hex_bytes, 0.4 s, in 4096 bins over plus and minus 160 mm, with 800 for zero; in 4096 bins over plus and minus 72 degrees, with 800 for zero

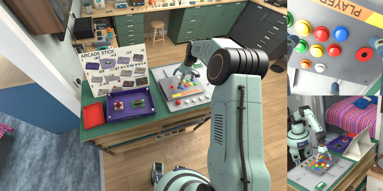R 276 602 547, 0 100 0, -100 0 -9, 132, tips 0 -76 148, 63 37 148, -63 37 149. Base. Camera 673, 0 83 56, 100 0 0

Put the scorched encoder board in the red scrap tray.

81F8507F480080082B04B8008448027A77D580484A7D2804800800800
